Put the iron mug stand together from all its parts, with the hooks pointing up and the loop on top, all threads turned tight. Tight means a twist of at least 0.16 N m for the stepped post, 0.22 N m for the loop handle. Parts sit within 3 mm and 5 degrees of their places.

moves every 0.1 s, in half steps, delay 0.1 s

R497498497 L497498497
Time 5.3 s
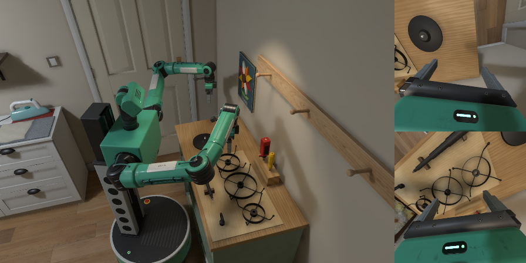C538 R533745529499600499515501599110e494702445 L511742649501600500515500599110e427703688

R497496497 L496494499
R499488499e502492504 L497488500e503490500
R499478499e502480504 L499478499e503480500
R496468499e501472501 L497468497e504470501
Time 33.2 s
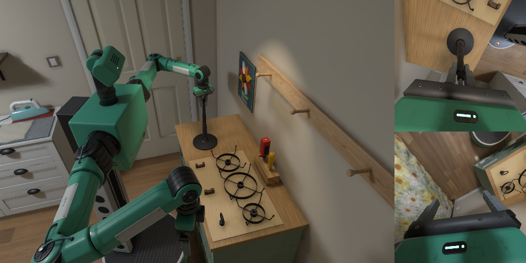C538 R487686364499600499514501599110e405665337 L500727605499600500408500461018e425677660

L497504500
L497502500
L496500499
L500500500
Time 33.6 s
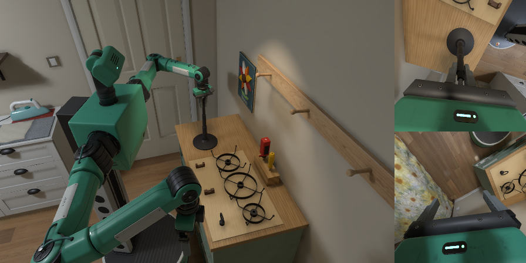C538 R487686364499600499514501599110e405665337 L500729606500600501408500461018e425677660

hold
L500496500500500500500
hold
L501496499
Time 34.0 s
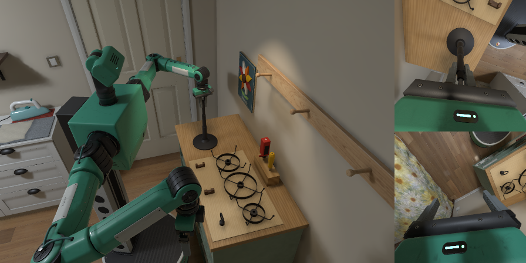C538 R487687364499600499514501599110e406665337 L500729606500600501408501461018e424677660

hold
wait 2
L503496500501548501500
L503496500500598500500
L503496500500614500500
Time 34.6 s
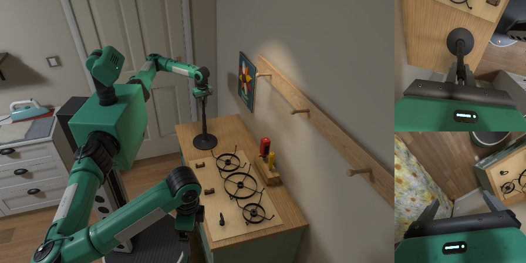C538 R487686364499600499514501599110e406665337 L500729606500600501403500475018e425677660

L501496499500616500500
L501496499500616500500
L503496497500616500500
L503496497500616500500e504502498
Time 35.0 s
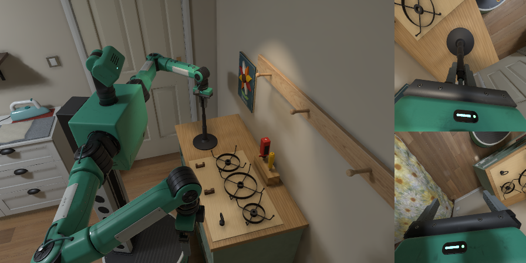C538 R487686364499600499514501599110e406665337 L500729605501600501419501559018e424676660

L503496497500616500500
L501496496500616500500
L501496496500616500500
L500496497500616500500
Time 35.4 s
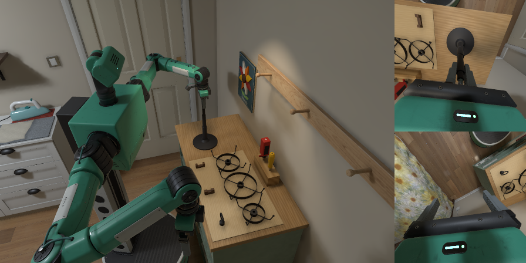C538 R487686364499600499514501599110e406666337 L501729605502600500495500600018e425676660

L498496496500616500500
Re504500498 L498496496500616500500e504504498
L498496496500616500500
L498496496500616500500
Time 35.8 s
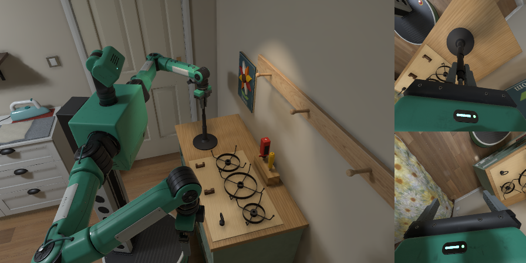C538 R487686364499600499514501599110e406666337 L500729604501600499574499567018e425677660

L497496497499616499500
L497496497500616500500
L497496497500616500500
L497496500499616499500e501502499
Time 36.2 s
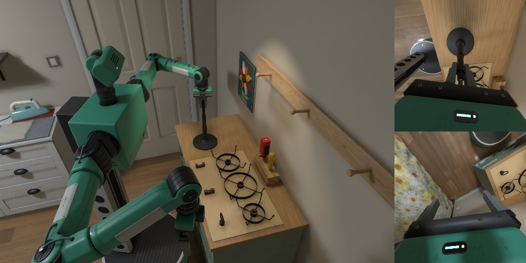C538 R487686364499600499514501599110e406666337 L500729604501600499599499485018e425676660

L497496500499616499500
L497496500500616500500
L497496500500616500500
Re504500498 L499496501499616501500e503504500
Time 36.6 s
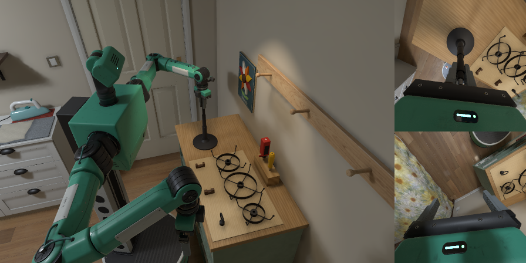C538 R487686364499600499514501599110e406666337 L499729604500600499550500414018e424676660

L499496501499612501500
L500496500500586500500
L499496499499556499500
L499496499499528499500
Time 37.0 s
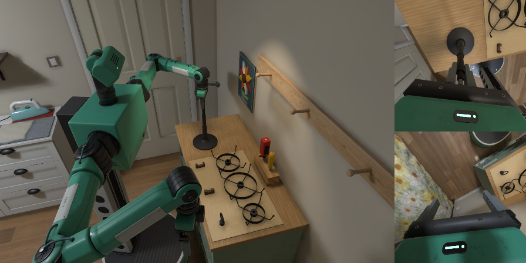C538 R487686364499600499514501599110e406666337 L499729605499600500474500403018e425677660

L499500499500510500514
hold
hold
hold
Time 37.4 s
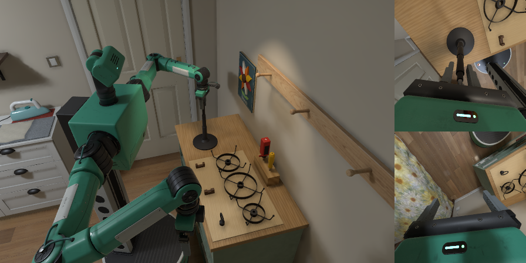C538 R487686364499600499515501599110e406666337 L499729605499600501462500408032e425677660

L497498500
hold
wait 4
L497500503
hold
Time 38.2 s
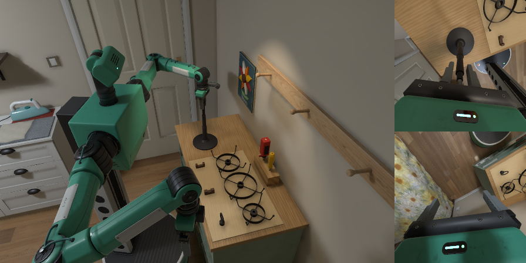C538 R487686364499600499514501599110e406666337 L499729605499600500462500408032e425677660

hold
hold
L499500499499450499504
L500502500499400499500
L500502503500386497500
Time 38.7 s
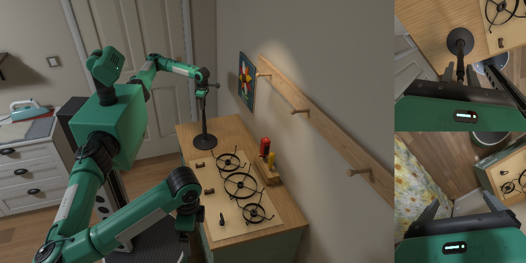C538 R487686364499600499514501599110e406666337 L499730605500600500477500403035e424677660

L499504501501384499500e499504499
Re501492501 L500504500501384499500
L500502500501384499500
L499502501500384500500
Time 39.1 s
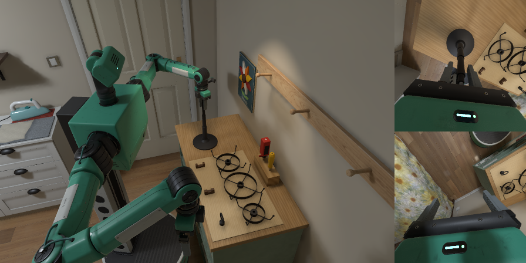C538 R487687364499600499514501599110e406666337 L500731605501600500561499421036e424677660

L499500501500384500500
L497498500500384500500
L497498500500386500500e501502499
L497498500500384500500
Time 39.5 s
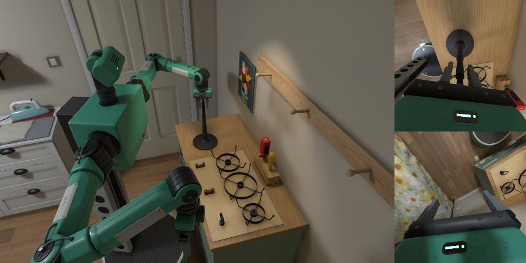C538 R487686364499600499514501599110e405665337 L500731605501600500600499498036e424676660

L499498501500384500500
L497500500500384500500
L497498500500384500500
Re504500498 L497498500500386500500e504506498
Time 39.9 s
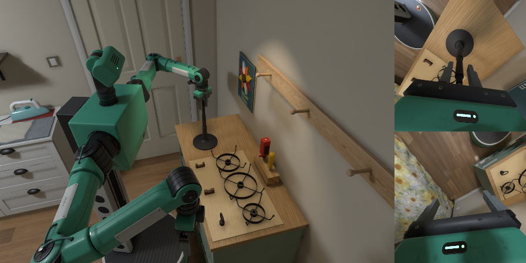C538 R487686364499600499514501599110e405665337 L500731605501600500564499577036e424677660

L499498499500386500500
L500498500500384500500
L497500500500384500500
L497498500499384499500
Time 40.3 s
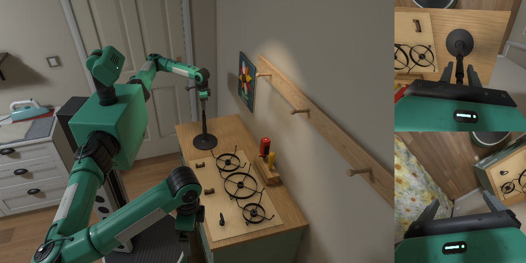C538 R487686364499600499514501599110e406666337 L500731605500600500480500598036e424677660

L497498500499384499500
L497498500500384500500e501502499
L497500500500392500464
L499498501500434500500
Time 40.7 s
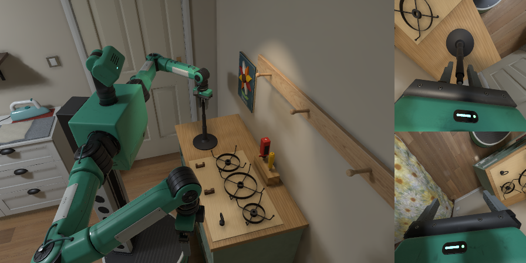C538 R487686364499600499514501599110e406666337 L500731605500600500411501546036e424677660

L497498500500478500500
L497498500
L497498500500510500500
L497498500500550500500
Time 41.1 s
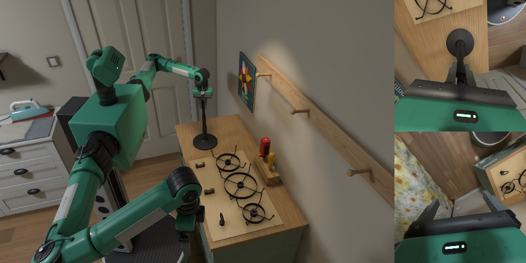C538 R487686364499600499514501599110e406666337 L500731605501600500402501517018e424677660

L497498500500594500500
L497498500500612500500
L497498500500616500500e501502499
L496498502500616500500
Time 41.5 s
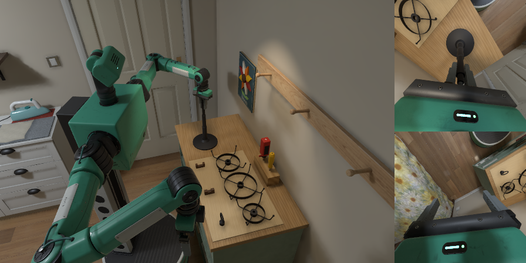C538 R487687364499600499514501599110e405666337 L500731605501600500429501570018e424676660

L496498502500616500500
L496498502500616500500
L494498503500616500500e501502499
L496498504501616499500
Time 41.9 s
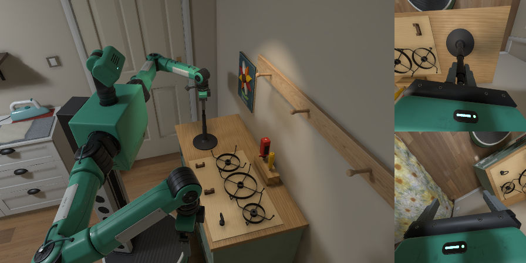C538 R487687364499600499515501599110e405666337 L500731605501600500510500599018e424676660

L496498504501616499500
L496498504501616499500
L497498506501614499500
Re504500498 L497498506501614499500e501506499
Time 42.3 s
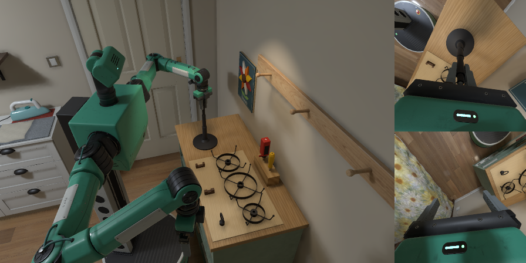C538 R487687364499600499515501599110e405666337 L500731605501600500584499554018e424677660

L497498506501616499500
L497498506501616499500
L499498507501616499500
L500498506501616499500
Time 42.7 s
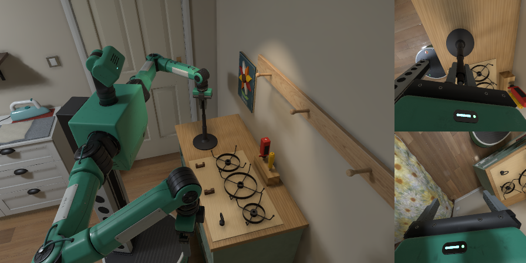C538 R487687364499600499514501599110e406666337 L500731605501600500595499468018e424677660

L500498506501614499500
L500498506500614497500e499504499
L500498506500616497500
L502498504499616499500
